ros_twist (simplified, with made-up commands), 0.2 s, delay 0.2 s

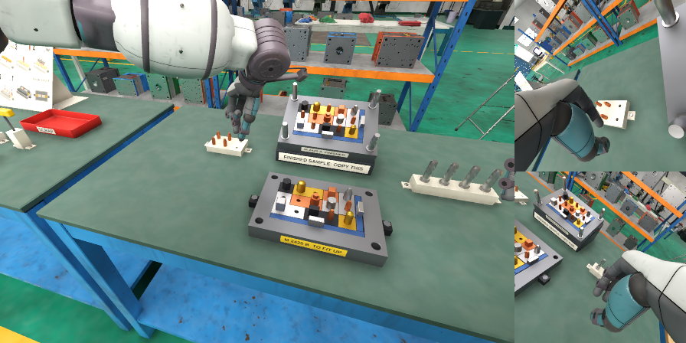R 624 -300 172, 0 0 -100, 98 18 0, 23, tips 21 37 153, 33 79 155, 9 80 155. L 821 246 108, -14 14 -98, -74 -67 0, 10, tips 21 -37 153, 24 -79 155, 8 -55 93. Base. Camera 261 25 424, 76 23 -61, 29 -96 0

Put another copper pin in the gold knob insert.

right_twist: {linear: {x: 0.000, y: 0.000, z: 0.000}, angular: {x: 0.00, y: 0.00, z: 0.00}}
right_gripper: {position: 0.023}
right_thumb: {thumb_x: 0.000, thumb_y: 0.000, thumb_z: 0.000}
right_index: {index_x: 0.000, index_y: 0.000, index_z: 0.000}
right_middle: {middle_x: 0.000, middle_y: 0.000, middle_z: 0.000}
left_twist: {linear: {x: 0.079, y: 0.112, z: -0.071}, angular: {x: -0.02, y: 0.01, z: -0.04}}
left_gripper: {position: 0.010}
left_thumb: {thumb_x: 0.000, thumb_y: 0.000, thumb_z: 0.000}
left_index: {index_x: 0.000, index_y: 0.000, index_z: 0.000}
left_middle: {middle_x: 0.000, middle_y: 0.000, middle_z: 0.000}
cmd_vel: {linear: {x: 0.000, y: 0.000}, angular: {z: 0.00}}
